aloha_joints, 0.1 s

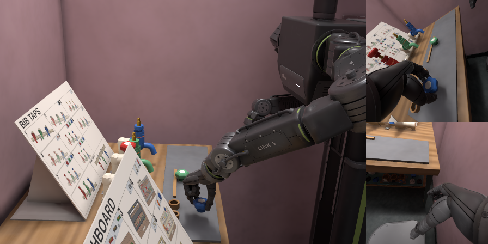R joints -54 2 10 136 24 -55 30, 207 -197 -24, -3 54 -84, 84 -44 -31, 81, tips 13 -10 103, 18 89 104, 3 90 105, -11 90 102, -24 88 86. L joints 88 71 -124 111 94 -22 -27, 428 259 58, 0 0 -100, -56 83 0, 34, tips 13 -15 104, 20 -63 105, 4 -62 105, -8 -34 49, -18 -33 45. Torso joints 758. Camera 573 1100 570, -11 -94 -33, -99 10 3
[1.538, 1.247, -2.157, 1.937, 1.634, -0.389, -0.463, 0.42, 0.013, -0.015, 0.104, 0.020, -0.063, 0.105, 0.004, -0.062, 0.105, -0.008, -0.034, 0.049, -0.018, -0.033, 0.045, -0.941, 0.041, 0.173, 2.374, 0.420, -0.961, 0.531, 1.00, 0.013, -0.010, 0.103, 0.018, 0.089, 0.104, 0.003, 0.090, 0.105, -0.011, 0.090, 0.102, -0.024, 0.088, 0.086, 0.758]

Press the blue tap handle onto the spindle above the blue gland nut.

[1.542, 1.238, -2.157, 1.940, 1.620, -0.390, -0.439, 0.24, 0.017, -0.051, 0.090, 0.018, -0.043, 0.100, 0.004, -0.044, 0.099, -0.008, -0.035, 0.047, -0.018, -0.034, 0.044, -0.941, 0.041, 0.173, 2.374, 0.420, -0.961, 0.531, 1.00, 0.013, -0.010, 0.103, 0.018, 0.089, 0.104, 0.003, 0.090, 0.105, -0.011, 0.090, 0.102, -0.024, 0.088, 0.086, 0.758]
